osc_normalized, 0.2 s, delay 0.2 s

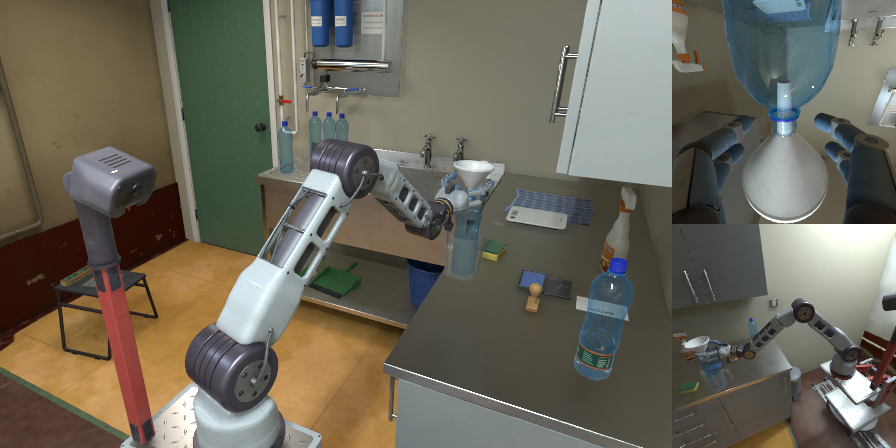R 1114 -233 1207, 95 -26 17, 27 96 -1, 69, tips 18 -43 147, 18 42 147, -18 57 147, -18 -57 147. Base. Camera -224 -475 1638, 82 42 -39, 46 -89 -1

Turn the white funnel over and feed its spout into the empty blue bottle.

[-0.230, 0.065, -0.029, 0.000, 0.000, 0.000, -0.39, 0.000, 0.000, 0.000, 0.000, 0.000, 0.000, 0.000, 0.000, 0.000, 0.000, 0.000, 0.000, 0.000, 0.000, 0.000]
